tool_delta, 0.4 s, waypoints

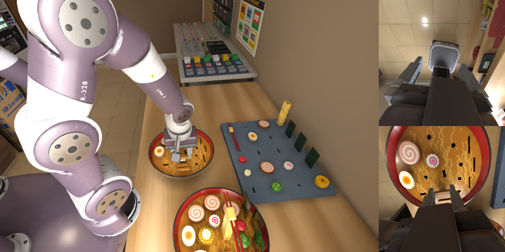R -40 492 406, -1 99 14, 100 0 10, 39. L -441 516 513, 0 100 0, 100 0 -9, 94. Base. Camera 594, -2 67 75, 100 3 0

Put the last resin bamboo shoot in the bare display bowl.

R497501509500501501461 L500500500 B500500500
